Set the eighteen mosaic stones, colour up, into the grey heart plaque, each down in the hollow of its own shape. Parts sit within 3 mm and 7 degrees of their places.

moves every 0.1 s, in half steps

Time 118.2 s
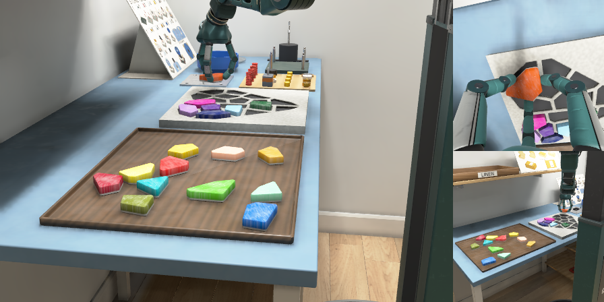C518 R496579661500600500564500423049t500467652i527516653m471517652e540516591

Ri493498498m507497498
Ri493498498m507497498
Ri493498498m507497498
Ri493498498m507497498
R500502500i493498498m507498498
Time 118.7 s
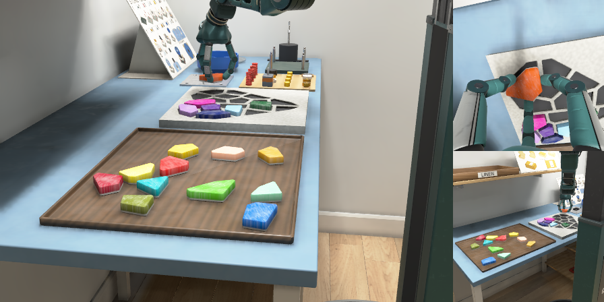C518 R496579661500600500564500424049t500467652i527516653m471517652e540516591

R500512500t500505498i493498498m507498498
R500520500499502502500i493498498m507498498
R500526500i493498498m507498498
R500526500i493498498m507498498
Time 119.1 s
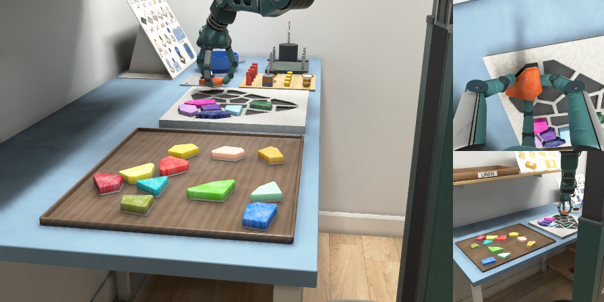C518 R496583661500600500564500423049t500466652i527516653m471517652e540516591

R500522500t500505499i493498498m507498498
R500516500i493498498m507498498
R500510500i493498498m508498498
R500504500i493498498m508498498
